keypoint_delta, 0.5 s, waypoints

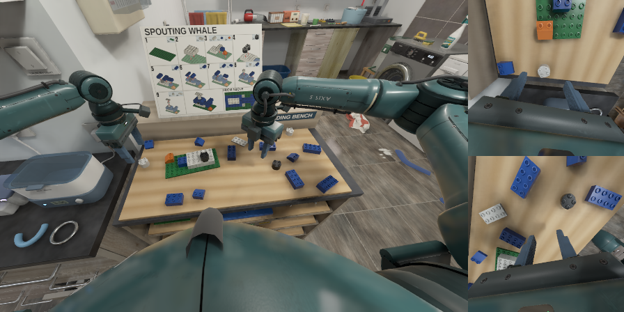R 77 371 358, -1 100 1, 74 1 -67, 42. L -325 370 357, 1 100 0, 1 0 -100, 73. Base. Head -7 48. Camera 464, 0 74 67, 100 0 0

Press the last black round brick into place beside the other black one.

R574532496498500494505499502 L500500500 B500500500 E500500
